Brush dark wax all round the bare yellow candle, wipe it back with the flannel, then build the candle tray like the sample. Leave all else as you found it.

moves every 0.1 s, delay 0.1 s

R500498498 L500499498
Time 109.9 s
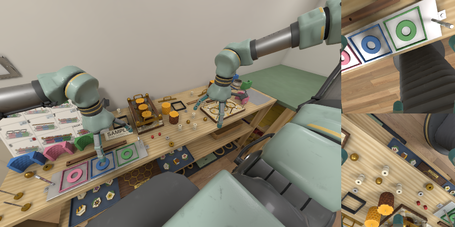C542 R552591350500600500417500444142t500418647i571541647m429541647e598499307 L442597318500600500583500556142t500582647i571459647m429459647e393535267 E465542

hold
R501498499
R502497499501501502500
R504496498501502503500e512510497
R506495498501503505500e519515494
R507495497501504506500e523520493
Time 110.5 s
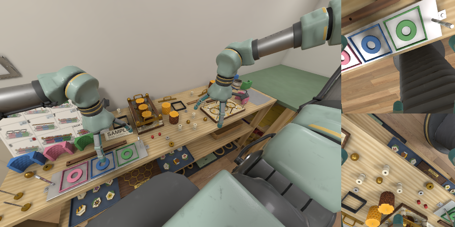C542 R552591350498600500417499444142t500418647i571541647m429541647e599500306 L442597318500600500583500556142t500582647i571459647m429459647e393535267 E465542

R507495498501504507500e526523492
R506495497501504508500e528528492
R504496498501504509500e529533493
R502497497501504510500e528539495 L499499499
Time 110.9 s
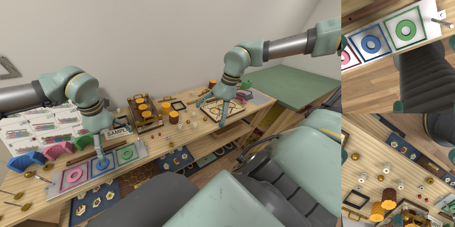C542 R554589349489599502415492448142t500418647i571541647m429541647e611509302 L442597318500600500583500556142t500582647i571459647m429459647e393535267 E465542

R499498498500503510500e527543498
R495498498500501510500e523546502
R491498498500500511500e519547505
R487498499501499511500e515549508
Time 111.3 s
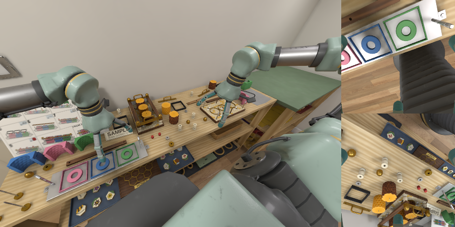C542 R554589349479598503414483451142t500418647i571541647m429541647e618520300 L441597318500600500583500556142t500582647i571459647m429459647e393535267 E465542

R483497499501498510500e510547512
R480495500501496509500e505544516
R479494500501496508500e499539519
R478492501501495507500e497536520
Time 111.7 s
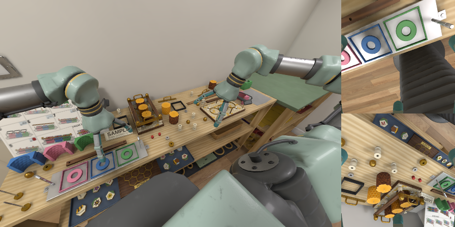C542 R549588350467594503418473449142t500418647i571541647m429541647e622535303 L441597318500600500583500556142t500582647i571459647m429459647e393535267 E465542

R478492500501495506500e494532521
R479491500502495505500e492528521
R481491500502495504500e492520518
R484491499502496504500e492517516
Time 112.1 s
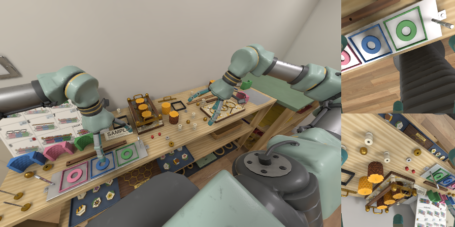C542 R541586350460592502423468444142t500418647i571541647m429541647e621546309 L441597318500600500583500556142t500582647i571459647m429459647e393535267 E465542

R487492499501497503500e493513513
R491493499501498502500e494508510
hold
hold
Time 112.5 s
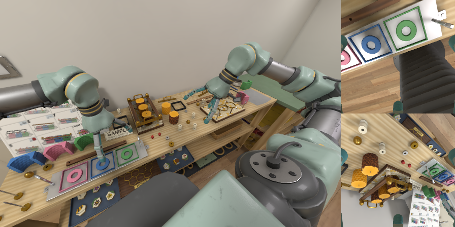C542 R537584351457590502427466441142t500418647i571541647m429541647e619550313 L441597318500600500583500556142t500582647i571459647m429459647e393535267 E465542

hold
R499499498
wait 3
R498500499499499500500
R497501499
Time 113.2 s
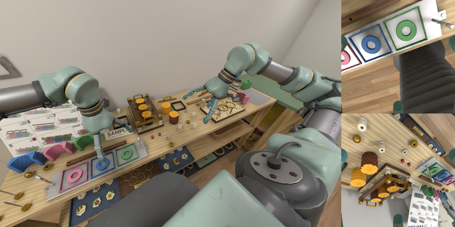C542 R536584351456590502427466440142t500418647i571541647m429541647e619551313 L441597318500600500583500556142t500582647i571459647m429459647e393535267 E465542

R495502500498499500500
R493503500497499499500
R491503501496499499500
R489503501496499498500
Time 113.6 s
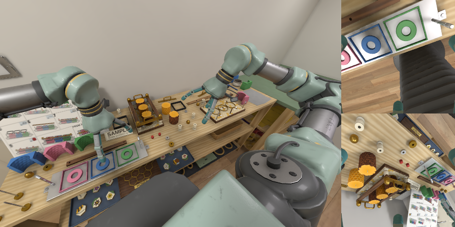C542 R534585351457590499428465440142t500418647i571541647m429541647e617552315 L441597318500600500583500556142t500582647i571459647m429459647e393535267 E465542

R488503502496498497500
R486502502497497496500e481507522 Le502501501
R485500502497497495500e478503523
R484497502497497494500e477496524 Le502501502
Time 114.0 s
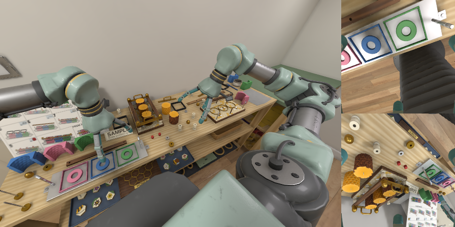C542 R530587352460591493428464440142t500418647i571541647m429541647e611555323 L441598318500600500583500556142t500582647i571459647m429459647e393535267 E465542

R484495503498497492500e474491524
R486493504499497491500e474487523
R487490504500498490500e475484521
R489487504501499489500e475479519
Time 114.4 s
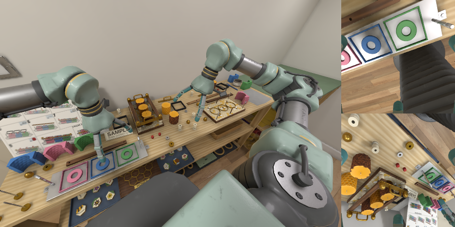C542 R526585354469595490427470439142t500418647i571541647m429541647e604551331 L442597318500600500583500556142t500582647i571459647m429459647e393535267 E465542

R492485505502500489500e476475516
R495483505502501488500e478472513
R498482506503502488500e479470510
R500481505504502488500e481470507
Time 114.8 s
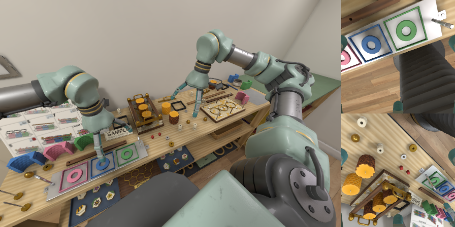C542 R524581356480598491424479439142t500418647i571541647m429541647e598545334 L442597318500600500583500556142t500582647i571459647m429459647e393535267 E465542

R502480505504503489500e484471504
R503480504504503490500e486472502
R504481504504504491500e488474500
R505483503504504492500e490477499
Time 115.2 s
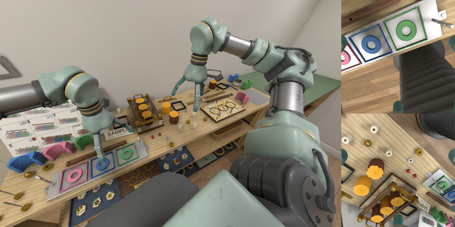C542 R525575358493600495420491440142t500418647i571541647m429541647e593536336 L442597318500600500583500556142t500582647i571459647m429459647e393535267 E465542

R504486502503503494500e492482499
R504489501503503496500e494487499
R502493501
hold
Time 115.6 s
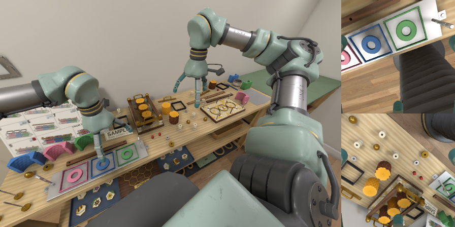C542 R527571359499600499418499443142t500418647i571541647m429541647e591529335 L442597318500600500583500556142t500582647i571459647m429459647e393535267 E465542

R500497499500500499500
R500498498
hold
hold
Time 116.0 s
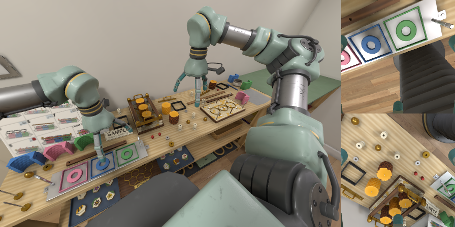C542 R527571359500600499417500444142t500418647i571541647m429541647e591528335 L442597318500600500583500556142t500582647i571459647m429459647e393535267 E465542

hold
hold
R500498497
R500497497
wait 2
R499498498
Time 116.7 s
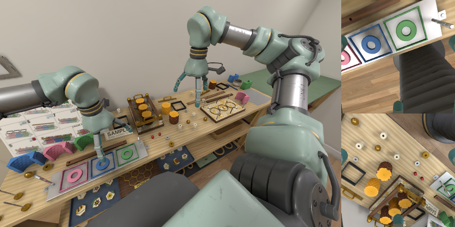C542 R527570359500600499417500444142t500418647i571541647m429541647e591528335 L442597318500600500583500556142t500582647i571459647m429459647e393535267 E465542

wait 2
R496497499501500500500t500503500i497498500m503498500 L494496492t500497500i497502500m503502500
R493497501t500512500i490494500m510494500 L486493485t500488500i490506500m510506500
Ri490494500m510494500 L473488474t500488500i490506500m510506500
Rt500510499i491495499m509495499 L462485464t500490500i491505500m509505500
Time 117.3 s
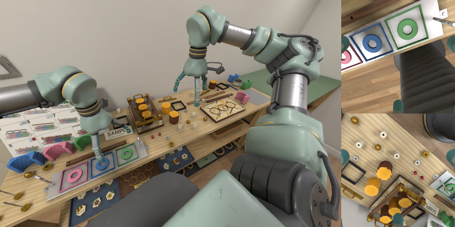C542 R526570359500600500417500444137t500423647i566538647m434538647e590527335 L440596316500600500583500556138t500577647i567462647m433462647e392534265 E465542

R498498498t500506500i491495500m509495500 L451481454t500494500i490505500m510505500
Rt500505500i490495500m510495500 L445478447t500495500i490505500m510505500
R500498498t500505500i490494500m510494500 L441476443t500495500i491505500m509506500
Rt500507500i490494500m510494500 L440476442500499500500t500494500i491506500m509506500
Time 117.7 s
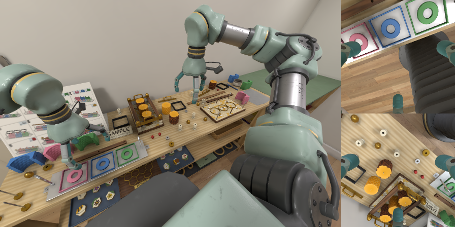C542 R525570360500600500417500444111t500434647i554531647m446531647e589527336 L425591304500600500583500556111t500566647i554469647m446469647e380530249 E465542

Rt500508500i490494500m510494500 L440476442t500493500i490506500m510506500
Rt500508500i490494500m510494500 L440476442t500492500i490506500m510505500
Rt500508500i490494500m510494500 L440476442t500491500i490506500m510506500
Rt500509500i490494500m510494500 L440476442t500491500i490506500m510506500
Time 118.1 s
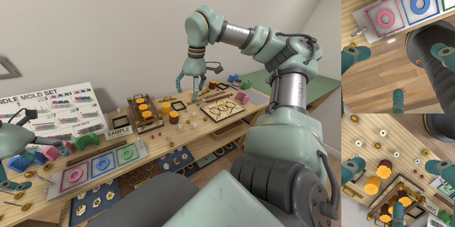C542 R525570360500600500417500444086t500443647i542524647m458524647e589527336 L405583285500600501582499557088t500557647i542475647m458476647e370527224 E465542

Rt500509500i496497500m504497500 L440476442t500492500i495503500m505503500
Rt500511500i495497500m505497500 L441476443t500490500i495503500m505503500
Rt500512500 L445478447t500488500
Rt500504499i493496498m507496498 L451481453t500497499i494503498m506503498
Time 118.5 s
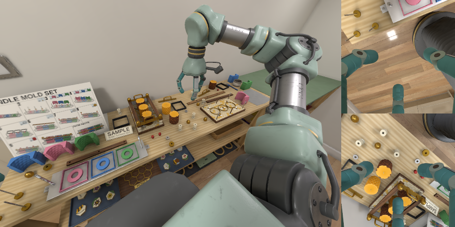C542 R525570360500600500417500444066t500455647i534519647m466519647e589527336 L385576267500600501582499557067t500546647i534480647m466480647e367527199 E465542

Rt500514496i480489492m520489492 L462485464t500486496i480511493m520511493
Rt500504499i496498499m504498499 L474489474t500495499i495503499m505503499
Rt500501501i506504502m494504502 L485493485t500485496i487508495m513508495
Lt500503502i510494503m490494503
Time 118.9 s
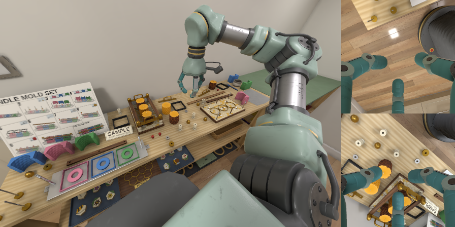C542 R525570360500600500417500444036t500468644i520512643m480512643e589527336 L371571254501600501582499557038t500533645i521488643m479488643e368528185 E465542

hold
hold
hold
hold
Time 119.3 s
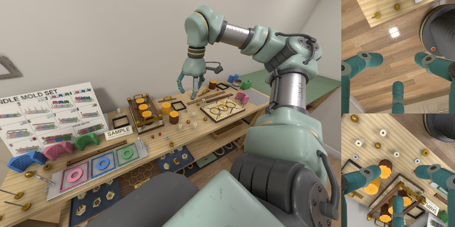C542 R525570360500600500417500444055t500464646i531518646m469518646e589527336 L369570252500600500582500557053t500535647i529483646m471483646e369528184 E465542

hold
L501498499
R501499500 L501497499
R502499500
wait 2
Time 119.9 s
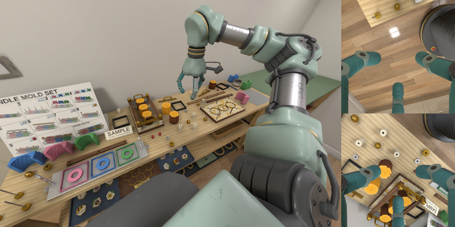C542 R525570360500600500417500444055t500464646i531518646m469518646e589527336 L369570252500600500582500557055t500536647i531482646m469482646e369528184 E465542

hold
L501499499
hold
B500498500
B500491499
B500482498
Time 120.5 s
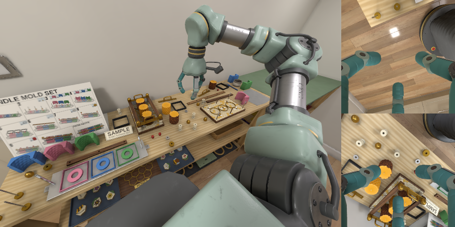C542 R526570360500600500417500444055t500464646i531518646m469518646e590527336 L369570252500600500582500557055t500536647i531482646m469482646e369528184 E465542

R504500501500500501500 B499473498
B499464497
B499455496
B499449496
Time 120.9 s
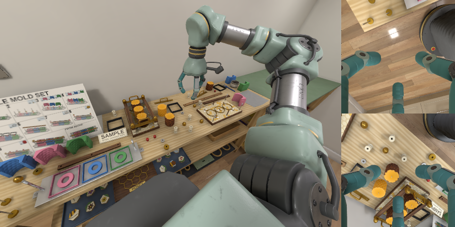C542 R526570361500600500417500444055t500464646i531518646m469518646e591528337 L370570253500600500582500557055t500536647i531482646m469482646e370528185 E465542

B499444496
B499439495
B498436495
B498435495
